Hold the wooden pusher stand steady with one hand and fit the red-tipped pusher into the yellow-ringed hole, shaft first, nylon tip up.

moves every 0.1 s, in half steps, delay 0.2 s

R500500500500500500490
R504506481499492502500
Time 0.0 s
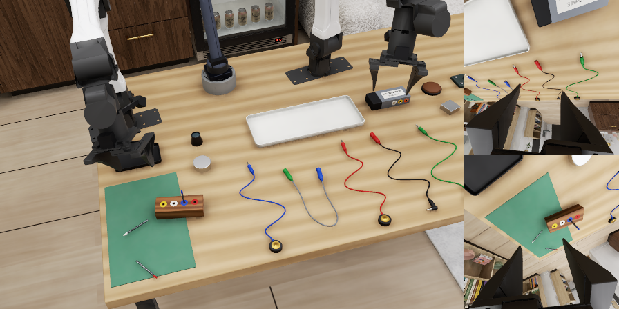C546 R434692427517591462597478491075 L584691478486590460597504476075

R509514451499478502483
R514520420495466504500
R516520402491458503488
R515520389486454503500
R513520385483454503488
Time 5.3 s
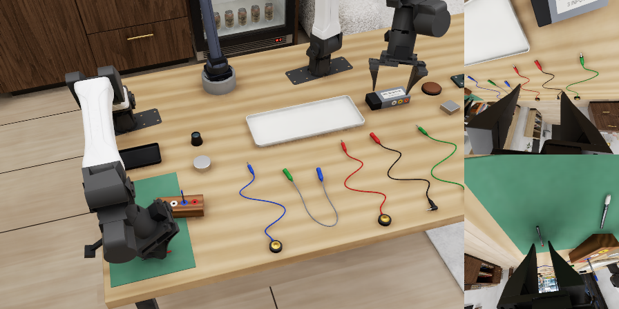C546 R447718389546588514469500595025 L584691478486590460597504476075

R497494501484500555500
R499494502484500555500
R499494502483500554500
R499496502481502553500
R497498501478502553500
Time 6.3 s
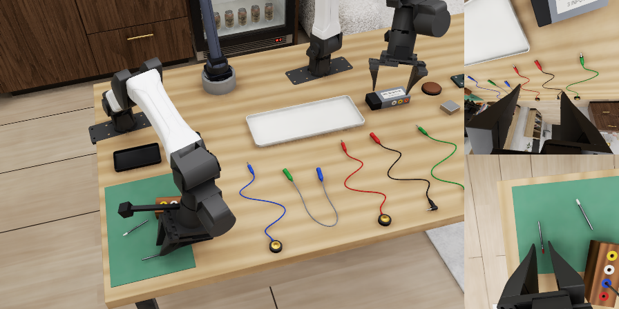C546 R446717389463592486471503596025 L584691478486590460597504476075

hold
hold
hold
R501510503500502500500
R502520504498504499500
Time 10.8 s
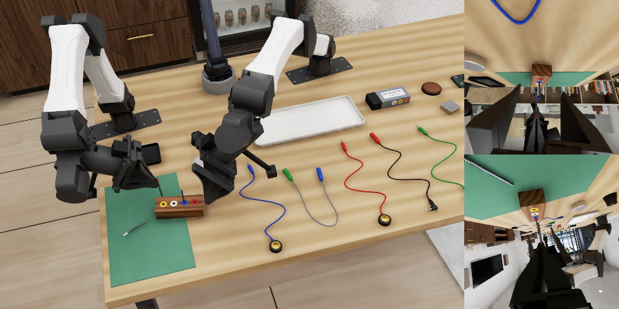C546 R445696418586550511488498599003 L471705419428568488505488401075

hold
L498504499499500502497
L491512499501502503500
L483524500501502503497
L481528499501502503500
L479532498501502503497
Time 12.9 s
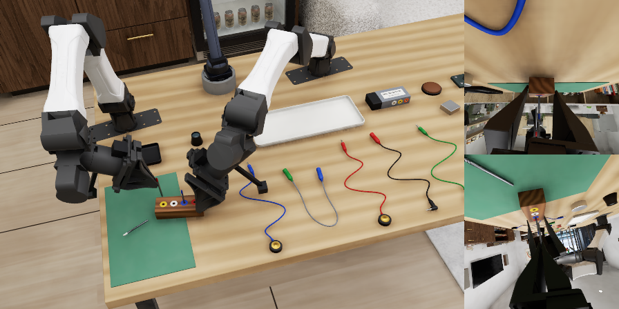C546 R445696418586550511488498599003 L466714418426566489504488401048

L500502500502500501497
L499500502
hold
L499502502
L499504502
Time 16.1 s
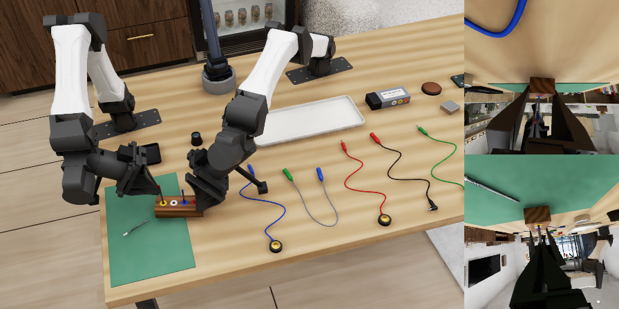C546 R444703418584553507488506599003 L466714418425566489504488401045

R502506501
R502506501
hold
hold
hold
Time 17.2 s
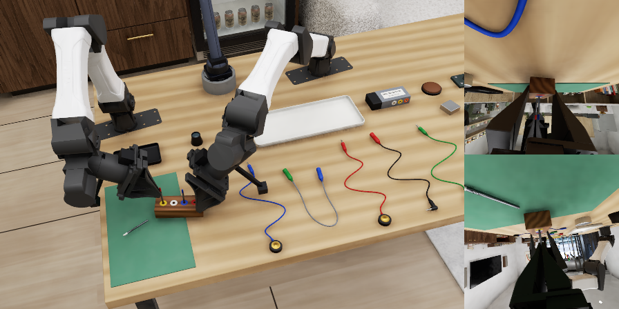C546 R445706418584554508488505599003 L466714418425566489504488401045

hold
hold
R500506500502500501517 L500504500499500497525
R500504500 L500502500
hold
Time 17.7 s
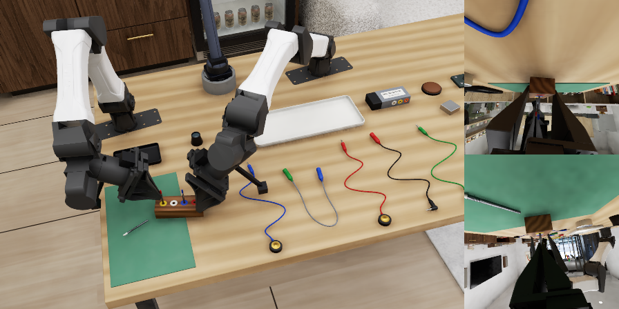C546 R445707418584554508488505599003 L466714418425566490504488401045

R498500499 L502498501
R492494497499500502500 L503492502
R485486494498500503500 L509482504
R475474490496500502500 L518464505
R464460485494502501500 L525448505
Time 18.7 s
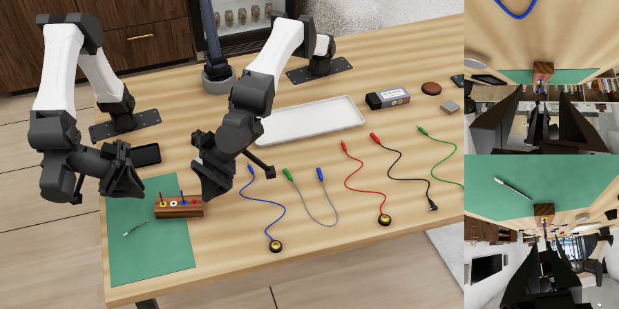C546 R434695413583555503489510599020 L473700419426567489504488401070

R485484497
R496496499
hold
hold
hold
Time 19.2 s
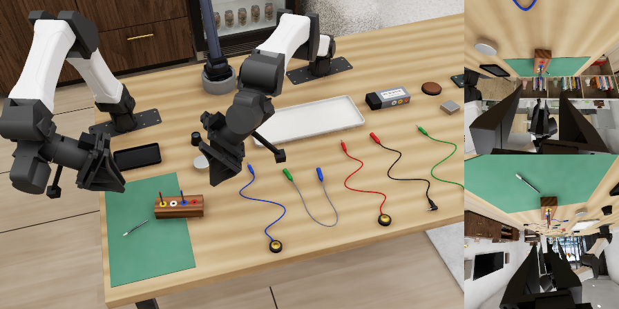C546 R429689411583556501490512599020 L477692420426566489504488401070

hold
hold
hold
hold
hold
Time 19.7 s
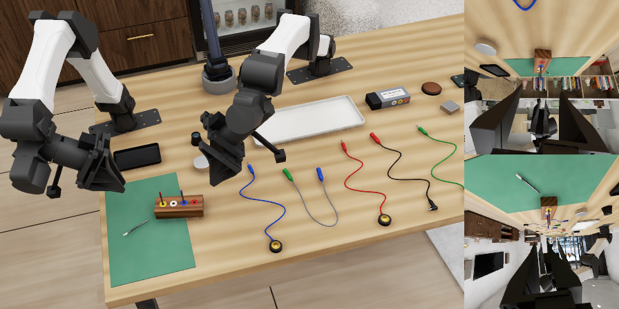C546 R429689411583556501490512599020 L477692420426566489504488401070

hold
hold
hold
hold
hold
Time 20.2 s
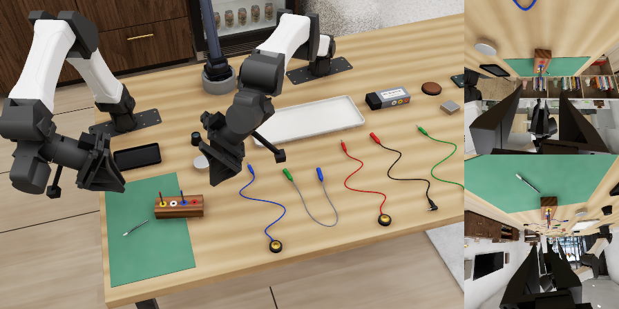C546 R429689411583556501490512599020 L477692420426566489504488401070

done
